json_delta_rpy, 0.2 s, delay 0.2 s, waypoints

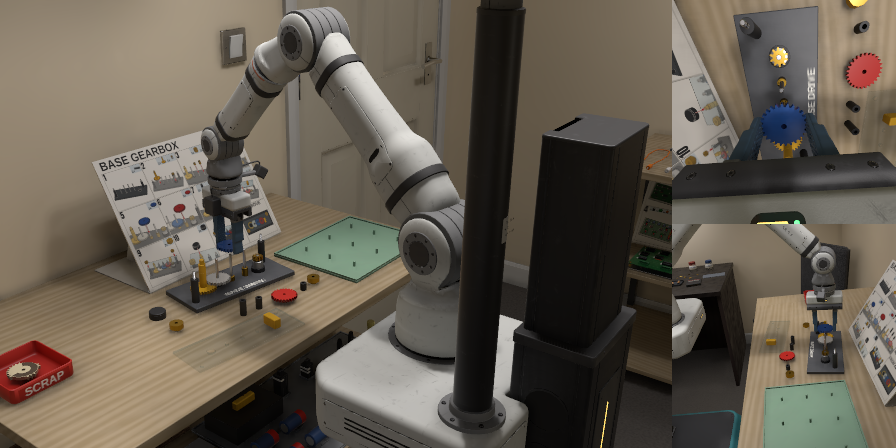R 639 -105 860, -1 0 -100, -99 15 1, 50. Base. Camera -466 941 1511, 57 -73 -37, -79 -61 0

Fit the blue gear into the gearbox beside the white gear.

{"arm": {"position": {"x": -0.4, "y": -1.0, "z": -12.7}, "rotation": {"roll": -0.1, "pitch": -0.1, "yaw": 0.5}, "grip": 0.36}, "base": {"forward": -0.2, "left": 0.0, "turn_left": 0.0}}
